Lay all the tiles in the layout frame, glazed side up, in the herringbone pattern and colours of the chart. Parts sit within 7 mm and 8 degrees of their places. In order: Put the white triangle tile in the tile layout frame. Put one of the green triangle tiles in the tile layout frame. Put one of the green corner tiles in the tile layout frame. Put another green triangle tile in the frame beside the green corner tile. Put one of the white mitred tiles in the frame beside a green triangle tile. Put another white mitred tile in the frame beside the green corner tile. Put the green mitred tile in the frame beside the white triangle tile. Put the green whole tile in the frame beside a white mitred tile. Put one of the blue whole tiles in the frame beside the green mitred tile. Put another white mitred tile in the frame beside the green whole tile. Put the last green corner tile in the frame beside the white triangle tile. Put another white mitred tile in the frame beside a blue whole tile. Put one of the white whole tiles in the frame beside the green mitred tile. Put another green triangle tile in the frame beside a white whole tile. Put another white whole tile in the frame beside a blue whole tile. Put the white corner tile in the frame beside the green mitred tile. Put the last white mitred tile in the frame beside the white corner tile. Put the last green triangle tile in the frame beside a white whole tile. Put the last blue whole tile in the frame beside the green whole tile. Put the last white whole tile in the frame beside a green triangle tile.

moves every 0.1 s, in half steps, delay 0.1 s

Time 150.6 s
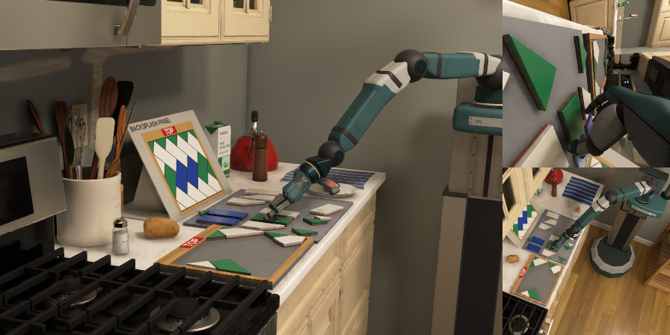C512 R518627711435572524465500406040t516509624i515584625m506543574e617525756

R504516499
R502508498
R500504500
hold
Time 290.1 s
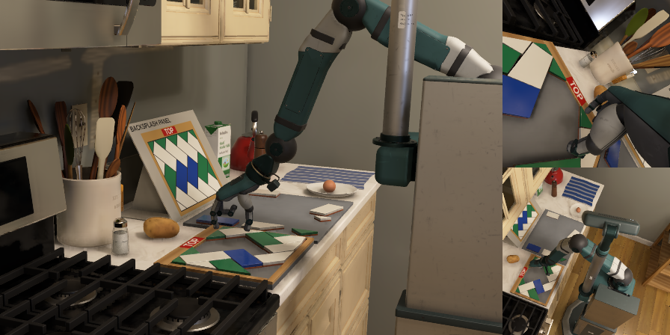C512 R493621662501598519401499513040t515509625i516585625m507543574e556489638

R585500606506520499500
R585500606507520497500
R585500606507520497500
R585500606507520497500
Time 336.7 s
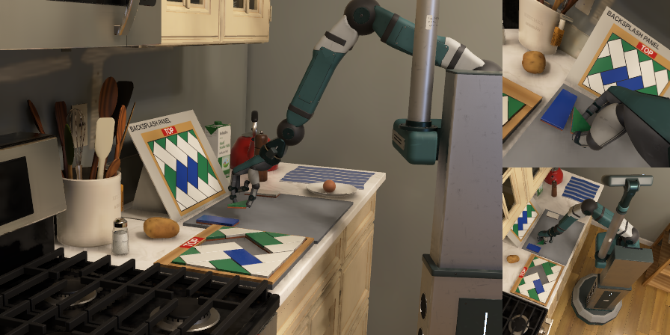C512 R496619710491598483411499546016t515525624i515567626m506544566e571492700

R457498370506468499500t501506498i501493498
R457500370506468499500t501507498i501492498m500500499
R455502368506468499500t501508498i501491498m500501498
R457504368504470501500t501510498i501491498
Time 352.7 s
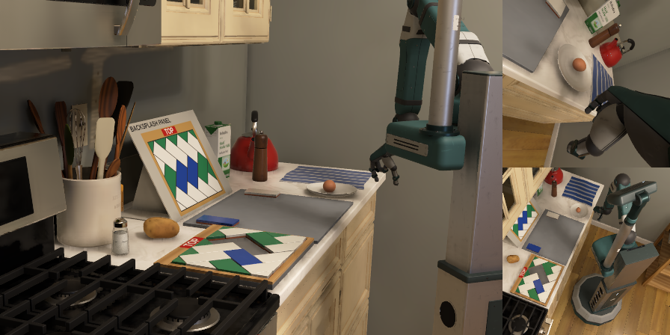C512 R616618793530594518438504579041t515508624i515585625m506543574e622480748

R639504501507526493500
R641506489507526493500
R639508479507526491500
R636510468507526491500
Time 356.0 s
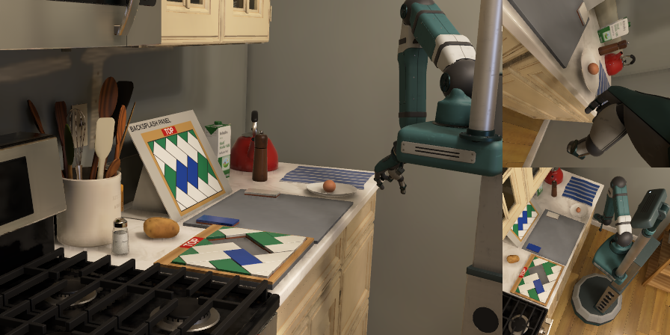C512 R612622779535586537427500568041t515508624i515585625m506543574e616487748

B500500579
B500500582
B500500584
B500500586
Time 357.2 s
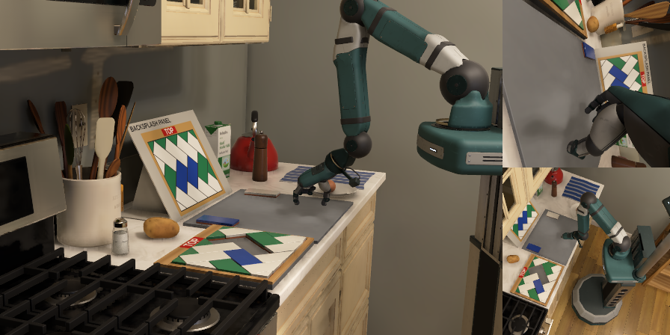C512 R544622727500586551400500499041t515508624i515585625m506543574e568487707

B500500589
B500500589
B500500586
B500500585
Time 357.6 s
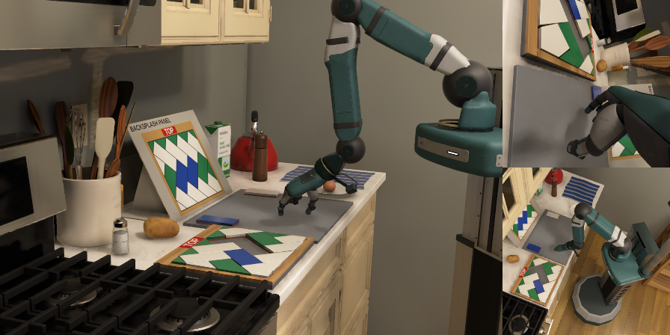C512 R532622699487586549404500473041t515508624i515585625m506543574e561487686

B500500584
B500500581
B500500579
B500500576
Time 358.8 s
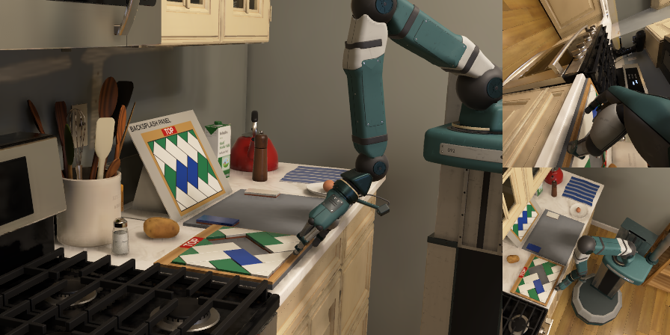C512 R536622625460586531439500420041t515508624i515585625m506543574e566487632

B500500545
B500500541
R500500500 B500500537
B500500533
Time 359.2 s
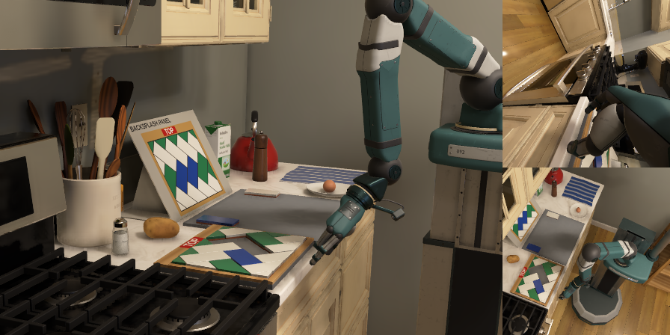C512 R543622611456586525451500413041t515508624i515585625m506543574e572487622

B500500528
B500500523
B500500518
R498500502 B500500514
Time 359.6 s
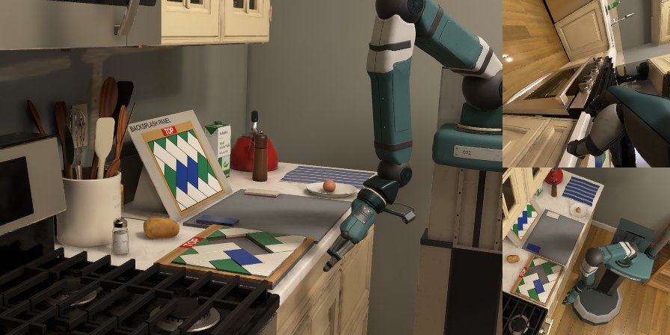C512 R548622602454586522458500409041t515508624i515585625m506543574e576487616

B500500509
hold
hold
hold
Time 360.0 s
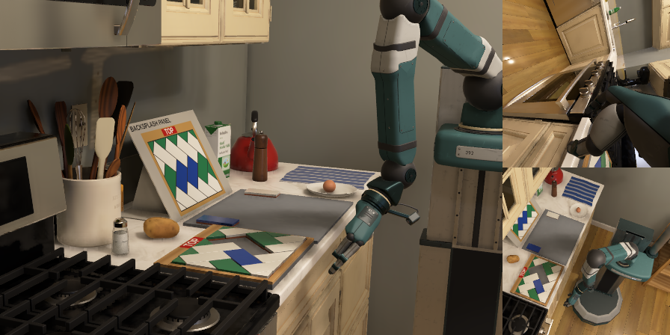C512 R550622600453586520461501408041t515508624i515585625m506543574e577487614

B499500500
B493500500
B483500501
B473500501
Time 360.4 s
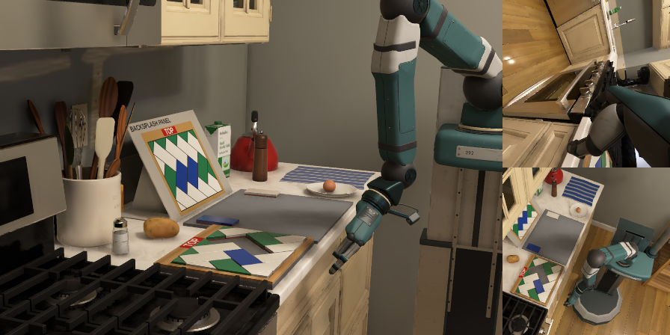C512 R550623601453586521461501408041t515508624i515585625m506543574e578487615

B464500502
B455500503
B447500503
B441500503
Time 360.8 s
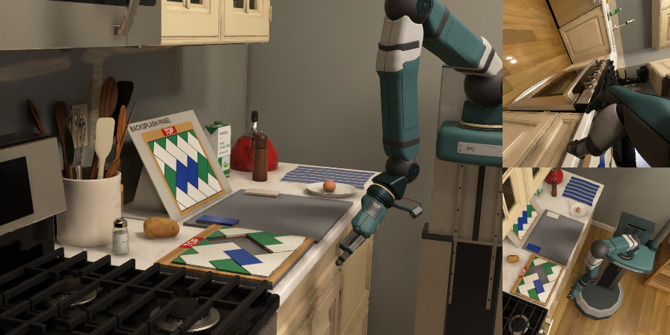C512 R556623616453586520461501408041t515508624i515585625m506543574e583487628

B436500504
B432500504
B430500504
B429500504
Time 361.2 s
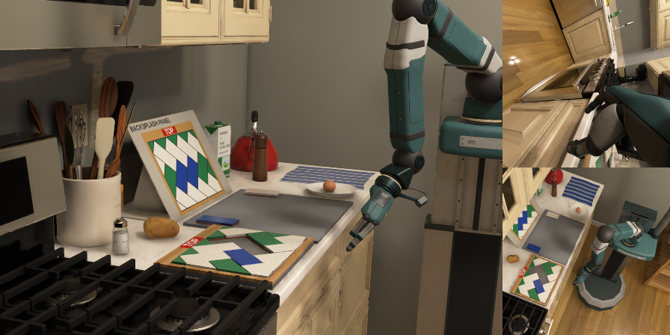C512 R565623641453586520462501407041t515508624i515585625m506543574e592487652

B431500504
B433500504
B436500504
B442499504
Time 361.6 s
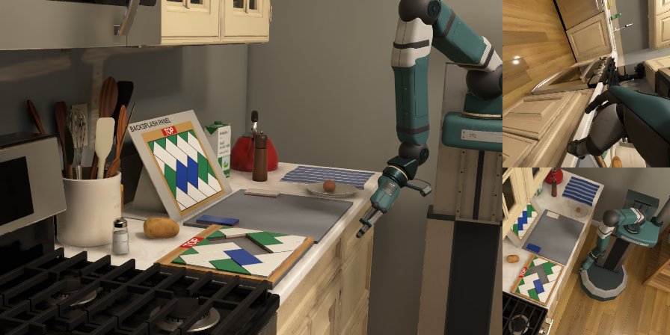C512 R575622668453586519463501407041t515508624i515585625m506543574e601487680

B448500503
B456500501
B464500501
B474500502
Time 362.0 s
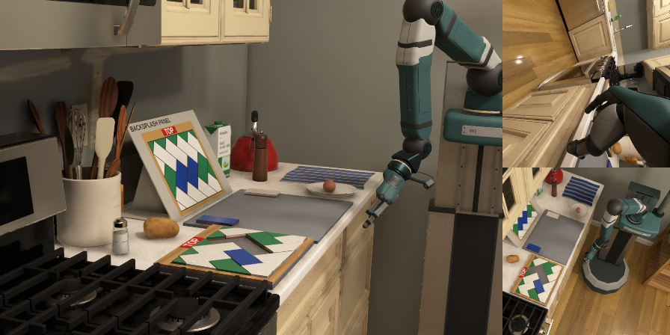C512 R582622687453586519464500407041t515508624i515585625m506543574e609487700

B484500500
hold
hold
R496500497 B500500500
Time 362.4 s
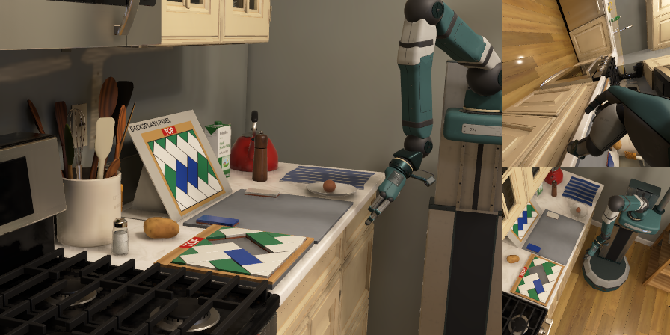C512 R584622693453586519464500407041t515508624i515585625m506543574e611487708

R480494499500502500500
R457490502500506502500
R425492501502508502500
R397498501501510504500
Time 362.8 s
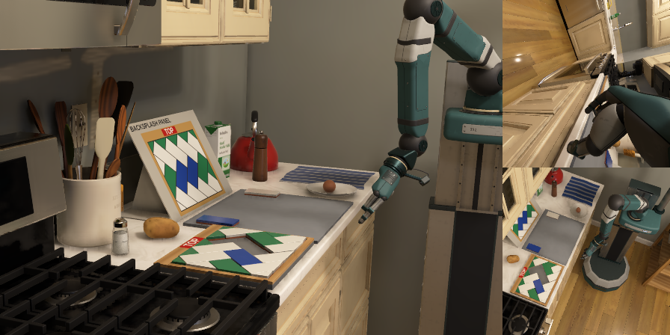C512 R578621693453586520462500408041t515508624i515585625m506543574e611486709

R378500502501512504500
R372500503501512504500
R368498502501510506500
R368498502501508506500
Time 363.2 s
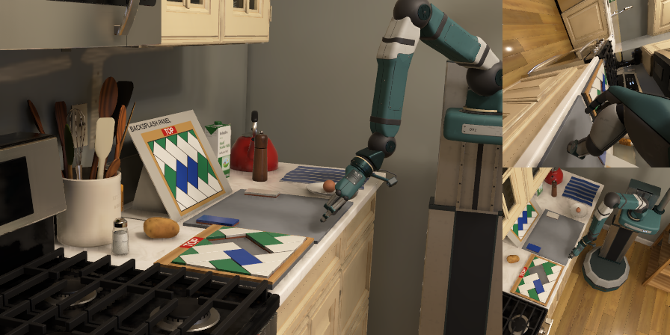C512 R552621693452584525454500411041t515508624i515585625m506543574e606488715

R368500502503508505500
R368500502503506505500
R368500502503506507500
R368500502501506506500
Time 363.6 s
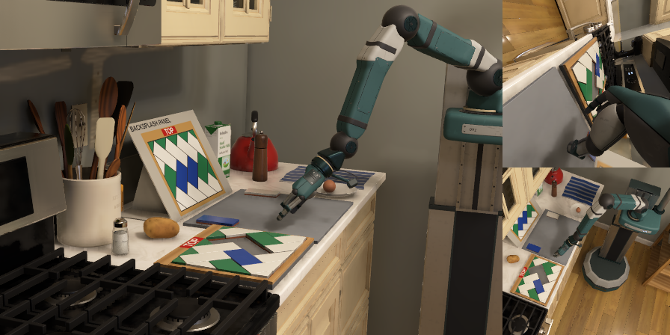C512 R524621694451582530450501414041t515508624i515585625m506543574e599496719

R370504501501504506500
R370506501503504507500
R375510499
R385512499501502504500
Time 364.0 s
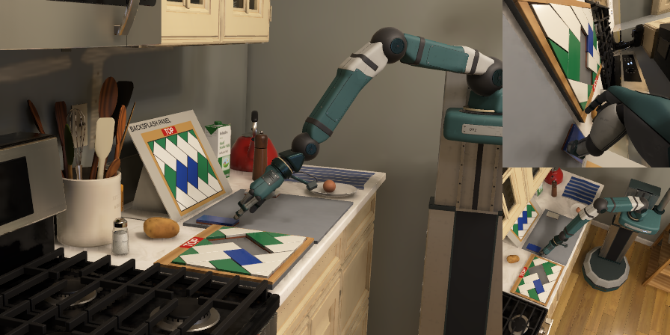C512 R496622695449580533447501416041t515508624i515585625m506543574e593510722

R409512498501502506500
R436508498
R466504499
R488502498
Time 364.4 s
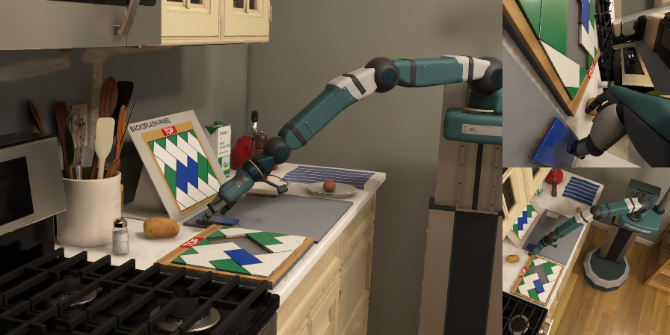C512 R479624695448578534445500416041t515508624i515585625m506543574e590530724

hold
hold
hold
hold
hold
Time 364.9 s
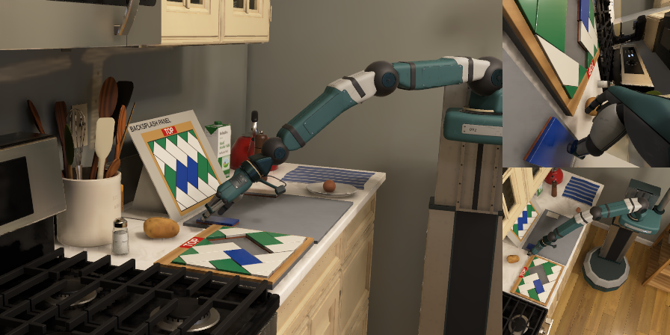C512 R478624695447578534445500416041t515508624i515585625m506543574e590533724

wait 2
R514506526499506496500
R525512550495512493500
R521514550497510495500
R509518536502504500500
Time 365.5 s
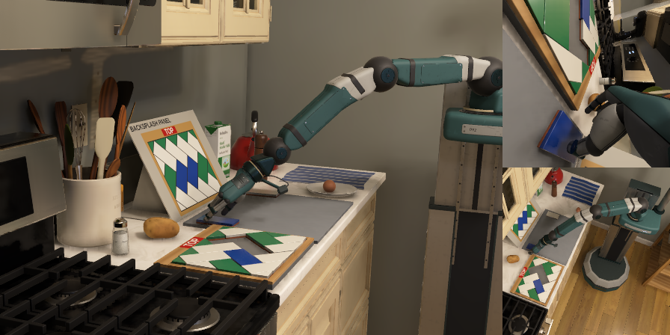C512 R481625700451580535442500419041t515508624i515585625m506543574e589529726

R501520520
R497518510
R495510503
R498506502
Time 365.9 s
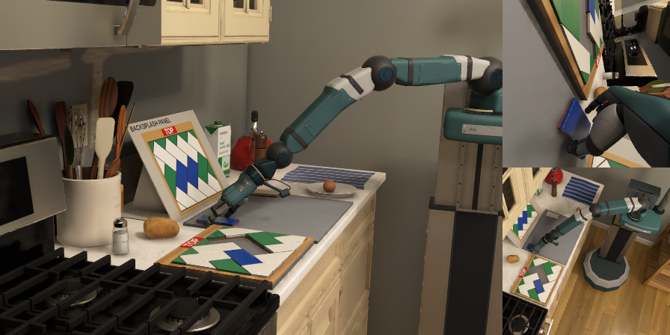C512 R482629705451579536441500420041t515508624i515585625m506543574e589530728

hold
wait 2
Rt501505500i500495500
hold
Rt501505500i500499500
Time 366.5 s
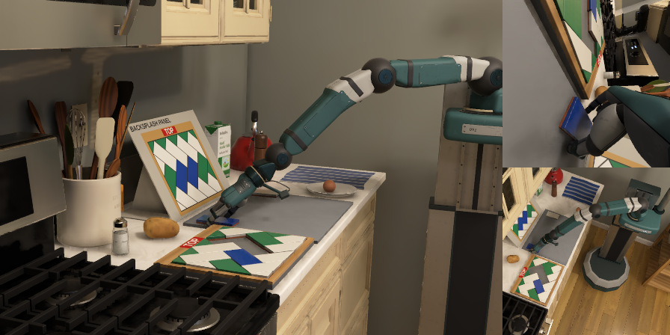C512 R481630705451579536441501420040t515509624i515584625m506543574e589531728

Rt500504500
hold
Rt500504500
Rt501501500i500497500
Rt501505500i500493500m500500498
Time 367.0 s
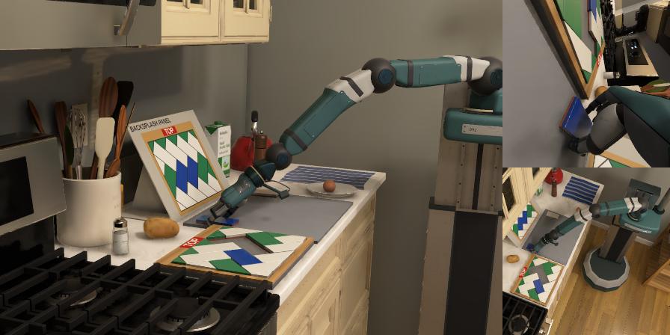C512 R482630705451579536441500420035t514514624i515584625m506543574e589531728

Rt502508499i501489499m500500497
Rt501509499m500500497
R502496502t501509499i501488499m500500497
R502488502t501510499i501488499m500500497
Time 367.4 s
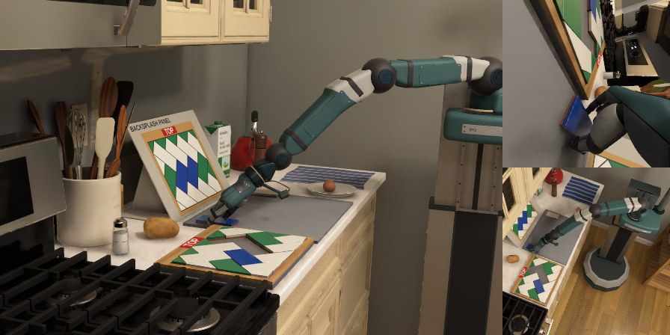C512 R481630705451579536441500420031t515516624i515582625m506543571e589531728

R500476500m500500497
R498466500m500500497
R500470500m500500497
R500484500
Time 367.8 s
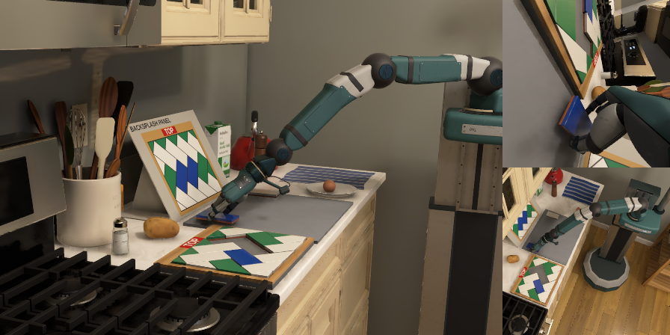C512 R482626705451579536441500420031t515516624i515581625m507544567e589527728

Rm500500497
hold
hold
R517484509m500501499
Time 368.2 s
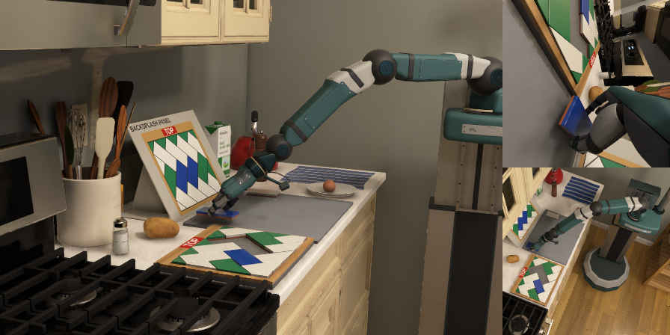C512 R481624705451579536441500420031t515516624i515581625m507544564e589525728

R535472520500502500500
R565470536498506500500
R593480553496508497500
R612488563497510495500
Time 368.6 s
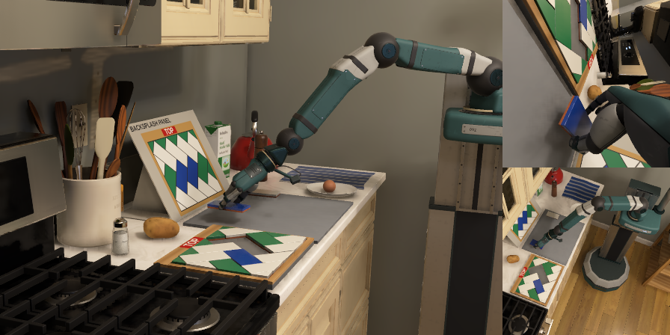C512 R491619710452580537439499421032t516516624i515581625m507544563e590514729

R619496569497510495500
R621500571497512495500
R621502571497512495500
R615506568497512495500t499511498
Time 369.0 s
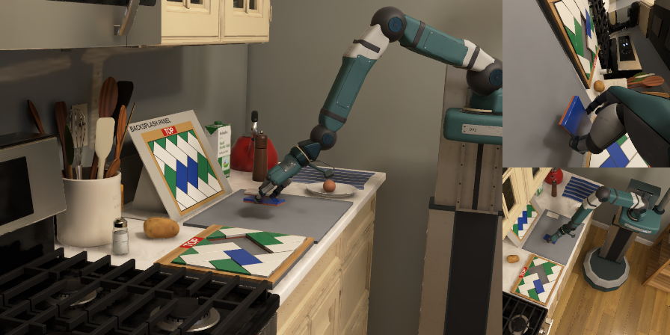C512 R517619724457582538433499426032t515516624i515581625m507544563e595496734

R606510565499512496500
R585512553499510496500
R561512540498508498500
R533508523
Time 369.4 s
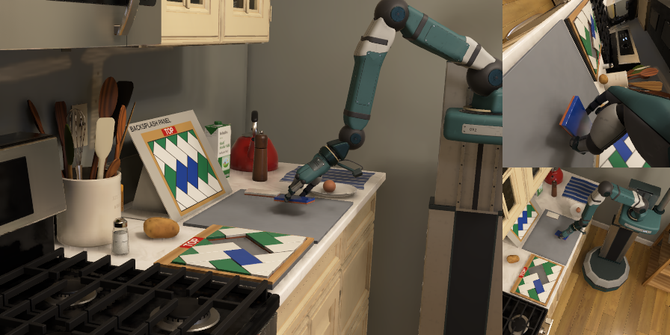C512 R537620735461583539428499431032t515516624i515581625m507545563e597489739

R513504510500502498500
hold
hold
hold
hold
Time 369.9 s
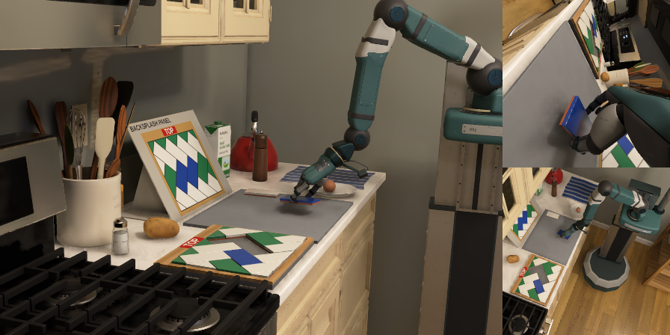C512 R540621737462584540427499432032t515516624i515581625m507545563e597489740

B502500500
B507500500
B515500500
B523500499
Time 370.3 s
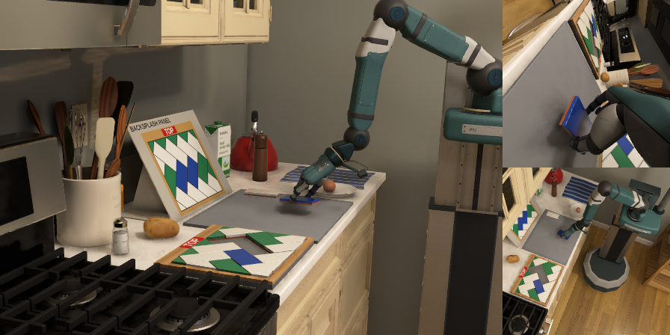C512 R539621735462584539427499432032t515516624i515581625m507545563e597489739

B531500499
B539500499
B546500499
B552500499
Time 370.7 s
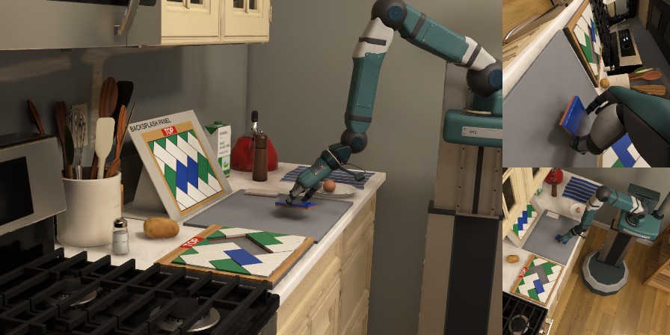C512 R535621722462584540426499432032t515516624i515581625m507544563e593489727

B557500499
B562500498
B567500498
B570500498
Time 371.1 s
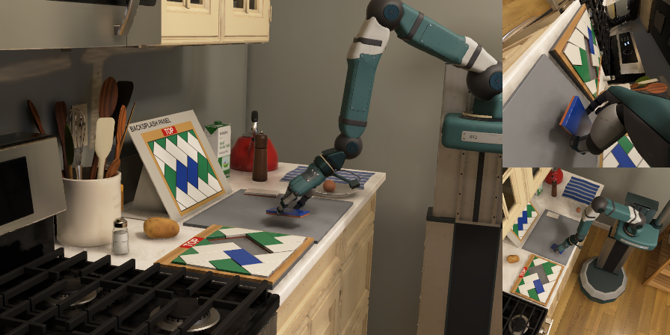C512 R528621699463584540426499433032t515516624i515581625m507544563e586489705

B571500498
B573500498
B573500498
B573500498
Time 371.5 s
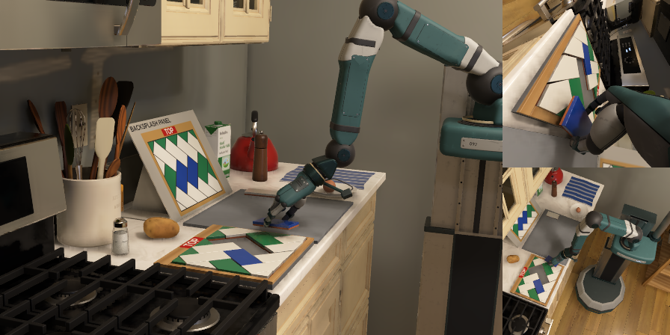C512 R518621670463584540426499433032t515516624i515581625m507545563e577489677

B572500498
B569500499
B566500499
B562500499
